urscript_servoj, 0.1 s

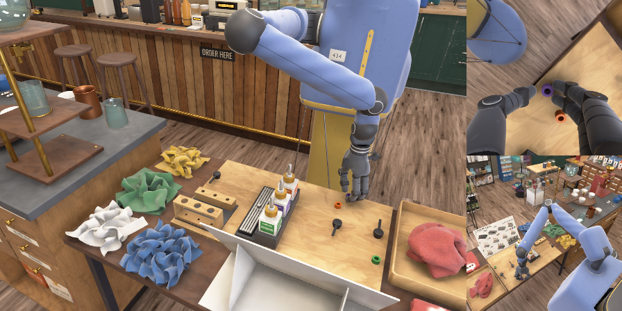R joints 102 3 -115 120 -63 -2 164, 503 125 35, 0 0 -100, 77 64 0, 28, tips 0 -26 176, 15 24 178, -15 25 178. Torso joints 645. Base. Camera 1486 165 803, -74 -38 -56, -45 89 -1
servoj([1.7731, 0.0570, -2.0077, 2.0954, -1.1069, -0.0314, 2.8679])
rq_move(208)
set_thumb([0.000, -0.026, 0.176])
set_index([0.015, 0.024, 0.178])
set_middle([-0.015, 0.025, 0.178])
set_torso([0.645])
set_base([0.000, 0.000, 0.0000])

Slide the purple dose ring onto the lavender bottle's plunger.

servoj([1.7698, 0.0574, -2.0101, 2.0945, -1.1057, -0.0369, 2.8660])
rq_move(220)
set_thumb([0.000, -0.022, 0.176])
set_index([0.015, 0.019, 0.178])
set_middle([-0.015, 0.020, 0.178])
